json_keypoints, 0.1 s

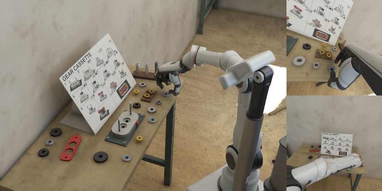R 620 -44 27, 1 8 -100, 99 16 2, 21, tips 23 37 155, 24 96 157, 9 62 105, -14 57 94, -30 55 85. Base. Camera -624 947 1246, 65 -44 -62, -57 -82 -1
{"arm": {"points": [618.8, -52.9, 146.9, 599.9, -47.2, 26.8, 640.5, -40.5, 27.8], "thumb": [23.5, 36.6, 154.6], "index": [23.9, 96.4, 156.9], "middle": [8.7, 61.8, 105.3], "ring": [-13.8, 57.2, 94.3], "little": [-30.1, 55.1, 85.2]}, "base": [0.0, 0.0, 0.000]}

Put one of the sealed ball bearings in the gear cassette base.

{"arm": {"points": [618.1, -52.9, 132.9, 599.4, -47.2, 12.7, 640.1, -40.5, 13.7], "thumb": [23.6, 36.9, 154.6], "index": [23.9, 96.1, 156.8], "middle": [8.6, 61.7, 105.6], "ring": [-13.9, 57.4, 94.3], "little": [-29.3, 54.9, 85.3]}}
